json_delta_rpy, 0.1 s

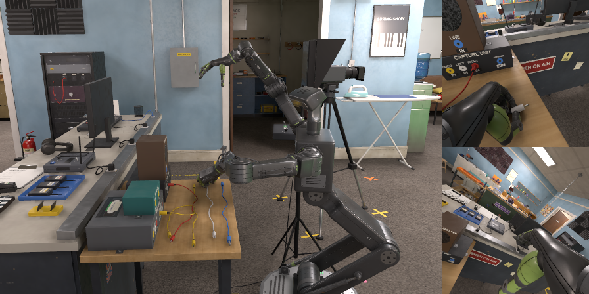R 519 -67 1343, 34 0 -94, 94 1 34, 96, tips 15 -12 123, 21 106 124, 4 106 125, -13 107 122, -28 104 102. L 530 42 837, 15 -48 -86, -96 -28 0, 0, tips 18 -36 105, 19 -57 107, 6 -43 70, -9 -40 62, -21 -40 56. Base. Camera 111 1772 1516, 19 -95 -26, -98 -19 -1

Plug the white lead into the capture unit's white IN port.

{"left": {"position": {"x": 0.0, "y": 0.5, "z": 8.0}, "rotation": {"roll": -0.2, "pitch": -0.1, "yaw": 1.0}, "thumb": {"thumb_x": -0.8, "thumb_y": 1.7, "thumb_z": 2.4}, "index": {"index_x": -0.5, "index_y": -1.6, "index_z": 2.2}, "middle": {"middle_x": 0.0, "middle_y": -0.1, "middle_z": -1.9}, "ring": {"ring_x": 0.0, "ring_y": 0.0, "ring_z": -1.4}}}
